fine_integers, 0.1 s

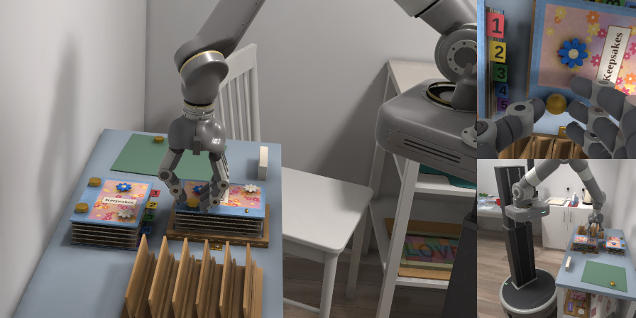R 423 381 99, 0 0 -100, -77 -64 0, 26, tips 0 -25 176, 30 23 178, 0 24 178, -30 23 178. Base. Camera -428 1441 866, 51 -73 -45, -79 -60 7
42251,38083,9861,28437,-13331,72,2578,0,-2537,17586,3034,2350,17795,0,2371,17779,-3034,2320,17788,0,0,0

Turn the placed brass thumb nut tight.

42304,38075,9500,30069,-9190,-62,2455,0,-2295,17583,3034,2104,17792,0,2175,17776,-3034,2073,17785,15,1,3
